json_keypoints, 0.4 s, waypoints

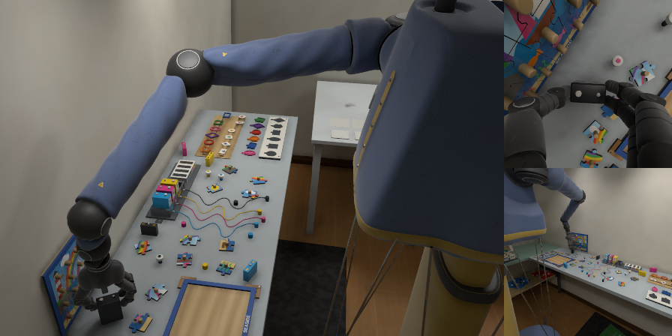R 783 224 874, 12 -21 -97, -84 -54 1, 55, tips 0 -39 177, 15 38 178, -15 38 178. Base. Camera 265 1012 1842, 14 -84 -53, -99 -17 1
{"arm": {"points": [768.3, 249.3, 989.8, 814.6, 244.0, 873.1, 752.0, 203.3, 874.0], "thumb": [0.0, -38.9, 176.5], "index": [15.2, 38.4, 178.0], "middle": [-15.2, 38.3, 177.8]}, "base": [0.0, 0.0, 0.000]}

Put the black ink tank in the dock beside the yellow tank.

{"arm": {"points": [768.5, 246.8, 1050.8, 806.4, 231.8, 934.0, 752.3, 206.8, 934.9], "thumb": [0.0, -21.9, 172.6], "index": [15.2, 24.6, 175.2], "middle": [-15.2, 25.5, 175.0]}}
